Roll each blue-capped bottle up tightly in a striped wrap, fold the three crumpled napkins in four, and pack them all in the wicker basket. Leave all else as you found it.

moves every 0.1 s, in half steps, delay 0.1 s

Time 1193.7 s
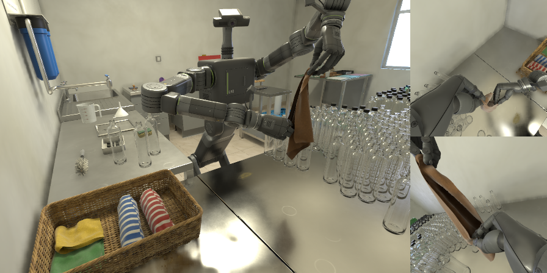C522 R576571443570539560565500424000t514541625i522550626m502546625r487547621l473549609e451540449 L589521439465589529485464592000t515451623i524447627m504450625r488453622l472452609e610499520

hold
hold
R494500499498500502500 L501502504498500498500
R487502495495502507500 L501506504497500496500
R478504490492504512500 L505512503495500495500
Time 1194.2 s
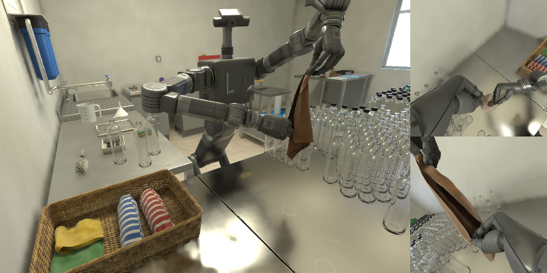C522 R576571443570539560565500424000t514541625i522550626m502546625r487547621l473549609e451540449 L589521439465589529485464592000t515451623i524447627m504450625r488453622l472452609e611499520

R473504487489504515500 L504516501494500493500
R466506484487504517500 L506520501494500491500
R463504481487504519500 L504522501492500491500
R460500475487504519500 L506524501492500491500
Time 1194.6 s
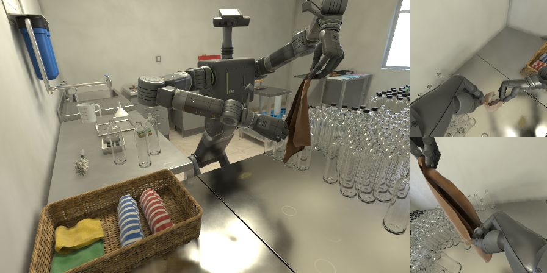C522 R570573440567549555563501422000t514541625i522550626m502546625r487547621l473549609e449532450 L589525438470592526483468593000t515451623i524447627m504450625r488453622l472452609e614500521

R460496475487504519500e480462514 L506524501492500491500
R461492477487504519500 L504524501492500491500
R461486477487504517500 L504522501493500493500
R463482477487502517500e475494515 L505520503493498493500
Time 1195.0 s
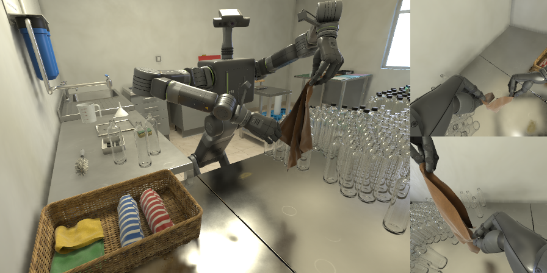C522 R562574434562562548560502420000t513541625i522550626m502546625r487547621l473549609e445525453 L591530437475595521482474595000t515451623i524447627m504450625r488453622l472452609e619502523

R465480477487502517500 L504520501494498493500
R467476476489504516500 L506520501494500491500
R469474476487504519500 L504524501492500491500
R471470477487504519500 L506522501492500491500
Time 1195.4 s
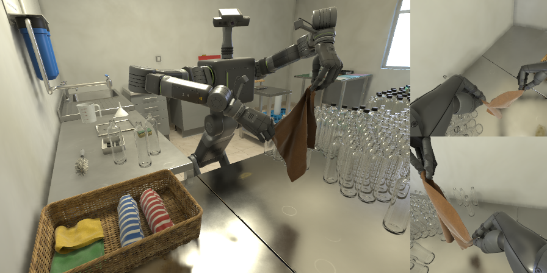C522 R554571428555572542558502419000t513541625i522550626m502546625r487547621l473549609e441523455 L592535437480596517480479596000t515451623i524447627m504450625r488453622l472452609e622503525

R473466479487504519500 L506522501492500491500
R477462478487504517500 L506522501492500491500
R479460478486504519500 L504524501492500491500
R488458480486504521500 L506526501492500491500e507500505
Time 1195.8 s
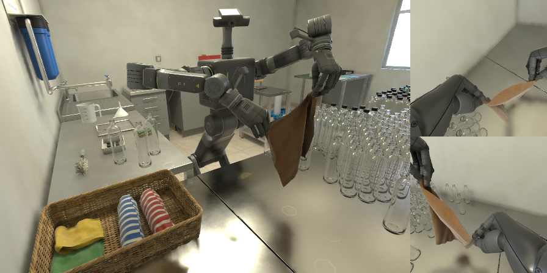C522 R548565423547582533556502417000t513541624i522551626m502546625r487547621l473549609e439521457 L593540436486598512479486597000t515451623i524447627m504450625r488453622l472452609e625504526

R493458483484506522500 L506528499492500489500
R499460484484506522500 L508528498492498489500
R501464485484504522500e527460494 L506528501492498489500
R506468489486504521500 L506526501492500489500
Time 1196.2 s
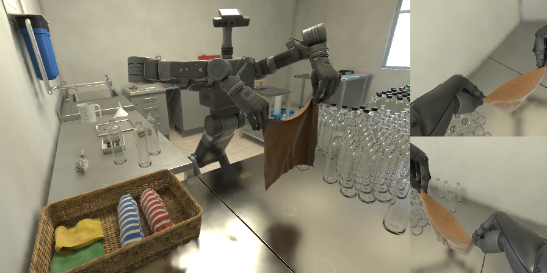C522 R545558418535591523552501415000t513542624i522551626m503546625r487547621l473549609e442515456 L594546435493600506477492597000t515451623i524447627m504450625r488453622l472452609e627505528

R506472491487504519500 L506524501492500491500
R505478493489504515500 L504518501493500493500
R504486497492502512500 L502512502495500495500
R502490500 L500506502497500496500
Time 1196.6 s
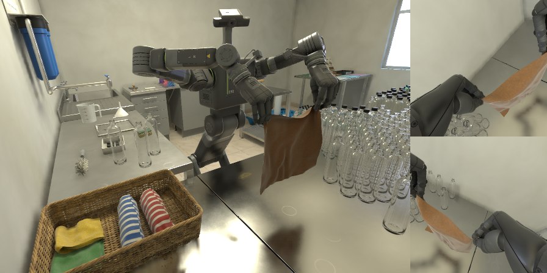C522 R546553415524596514550500413000t513542624i522551626m502546625r487547621l473549609e447508455 L596551434498600501477499597000t515451623i524447627m504450625r488453622l472452609e628506528

R500494502498500502500
hold
R501498504
hold
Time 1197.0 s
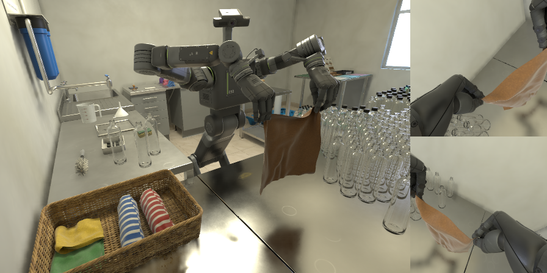C522 R546552414521597512550500413000t513542624i522551626m502546625r487547621l473549609e448507455 L596552434500600500477500597000t515451623i524447627m504450625r488453622l472452609e628506528

hold
hold
R503498505
hold
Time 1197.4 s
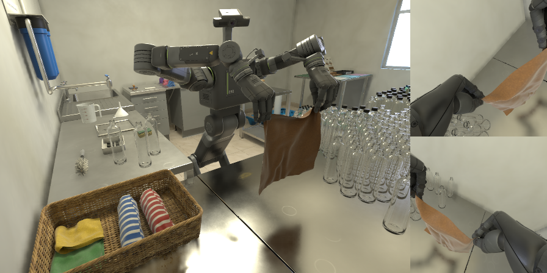C522 R546552414521597512550500413000t513542624i522551626m502546625r487547621l473549609e448507455 L596552434500600500477500597000t515451623i524447627m504450625r488453622l472452609e628506528

hold
hold
hold
hold
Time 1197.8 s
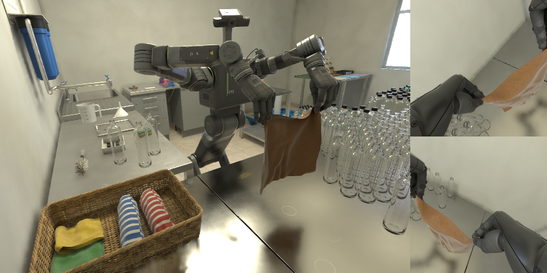C522 R546552414521597512550500413000t513542624i522551626m502546625r487547621l473549609e449507455 L596552434500600500477500597000t515451623i524447627m504450625r488453622l472452609e628506528

hold
hold
hold
hold
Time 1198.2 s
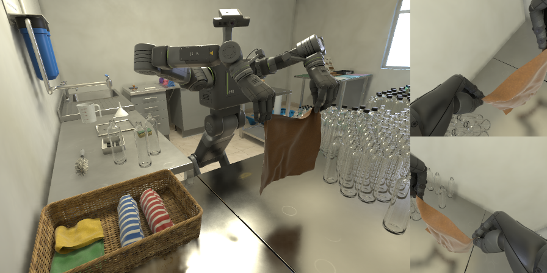C522 R546552414521597512550500413000t513542624i522551626m502546625r487547621l473549609e449507455 L596552434500600500477500597000t515451623i524447627m504450625r488453622l472452609e628506528

hold
hold
hold
hold
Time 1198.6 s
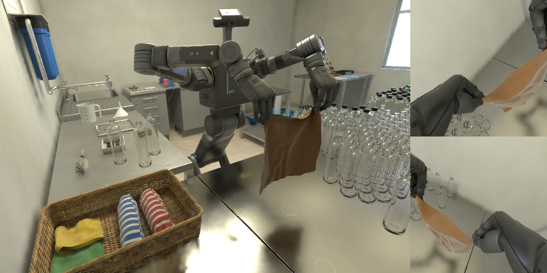C522 R546552414521597512550500413000t513542624i522551626m502546625r487547621l473549609e449507455 L596552434500600500477500597000t515451623i524447627m504450625r488453622l472452609e628506528

R502506500 L504506499
R503516495 L505518495
R504530491 L508532490
R504540489 L510542488
